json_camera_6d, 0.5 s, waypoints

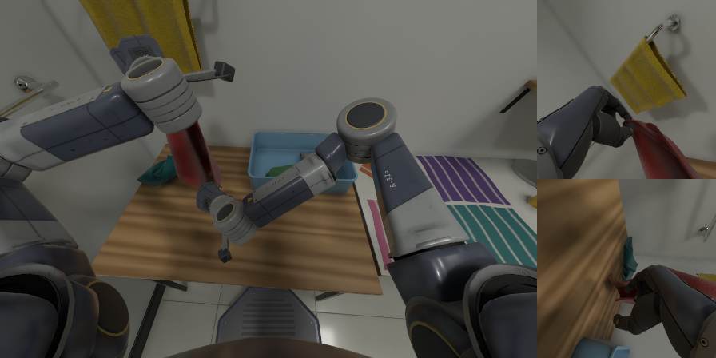R -155 58 576, 12 -14 98, -99 -14 10, 28, tips 15 17 124, 15 77 126, 6 43 74, -10 40 66, -21 39 60. L -242 -221 395, -40 -5 92, 38 90 21, 0, tips 16 -39 123, 16 -56 124, 7 -45 63, -11 -43 56, -22 -42 51. Base. Head 0 52. Camera 615, 0 -61 -79
{"right": {"position": [-0.155, 0.058, 0.576], "rotation": [-0.124, 0.981, 0.150, -0.985, -0.140, 0.100], "gripper": 0.028, "thumb": [0.015, 0.017, 0.124], "index": [0.015, 0.077, 0.126], "middle": [0.006, 0.043, 0.074], "ring": [-0.010, 0.040, 0.066], "little": [-0.021, 0.039, 0.060]}, "left": {"position": [-0.242, -0.221, 0.395], "rotation": [0.834, -0.433, 0.341, 0.380, 0.900, 0.213], "gripper": 0.000, "thumb": [0.016, -0.039, 0.123], "index": [0.016, -0.056, 0.124], "middle": [0.007, -0.045, 0.063], "ring": [-0.011, -0.043, 0.056], "little": [-0.022, -0.042, 0.051]}, "base": [0.000, 0.000, 0.000], "head": [0.000, 0.908]}

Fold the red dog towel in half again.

{"right": {"position": [-0.159, 0.066, 0.590], "rotation": [0.029, 0.962, 0.272, -0.999, 0.022, 0.030], "gripper": 0.028, "thumb": [0.015, 0.017, 0.124], "index": [0.015, 0.077, 0.125], "middle": [0.006, 0.043, 0.074], "ring": [-0.010, 0.041, 0.066], "little": [-0.021, 0.039, 0.060]}, "left": {"position": [-0.242, -0.222, 0.395], "rotation": [0.834, -0.433, 0.341, 0.380, 0.900, 0.214], "gripper": 0.000, "thumb": [0.016, -0.047, 0.120], "index": [0.017, -0.047, 0.121], "middle": [0.007, -0.044, 0.063], "ring": [-0.011, -0.043, 0.055], "little": [-0.022, -0.041, 0.051]}, "base": [0.000, 0.000, 0.000], "head": [0.001, 0.908]}
